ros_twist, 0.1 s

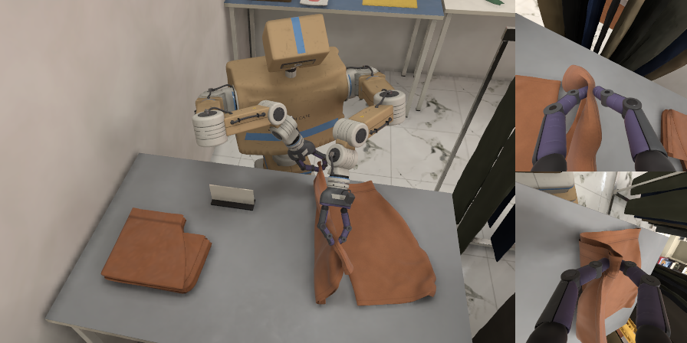R 277 36 126, 9 49 -87, 15 85 50, 1, tips 0 6 142, 0 23 145. L 622 -35 220, 71 -32 -62, -9 -92 37, 0, tips 0 -5 143, 0 -22 145. Base. Camera 1178 -309 1177, -66 10 -74, 19 98 -4

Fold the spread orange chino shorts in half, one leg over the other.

right_twist: {linear: {x: 0.003, y: -0.026, z: 0.001}, angular: {x: 0.00, y: 0.00, z: 0.00}}
right_gripper: {position: 0.000}
right_thumb: {thumb_x: 0.000, thumb_y: 0.000, thumb_z: 0.000}
right_index: {index_x: 0.000, index_y: 0.000, index_z: 0.000}
left_twist: {linear: {x: -0.001, y: -0.041, z: 0.001}, angular: {x: 0.00, y: 0.00, z: 0.00}}
left_gripper: {position: 0.000}
left_thumb: {thumb_x: 0.000, thumb_y: 0.000, thumb_z: 0.000}
left_index: {index_x: 0.000, index_y: 0.000, index_z: 0.000}
cmd_vel: {linear: {x: -0.003, y: 0.011}, angular: {z: 0.08}}
